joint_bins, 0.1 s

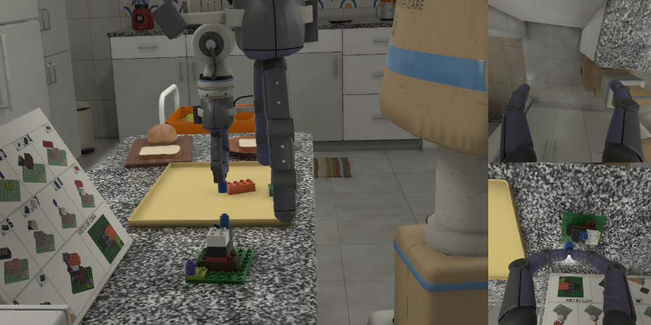R joints 98 18 -111 102 -71 3 91, 369 -165 142, 0 0 -100, 15 99 0, 4, tips 0 -11 130, 0 9 131. L joints 142 -11 124 114 49 37 -101, 335 426 323, 0 0 -100, 0 -100 0, 126, tips 0 75 146, 0 -74 147. Torso joints 532. Base. Camera 383 944 473, -5 -96 -26, -100 6 -4

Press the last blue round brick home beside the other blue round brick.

124 121 127 117 129 128 128 0 128 128 128 128 128 128 128 128 128 128 128 128 128 255 128 128 128 128 128 128 128 128 128 128
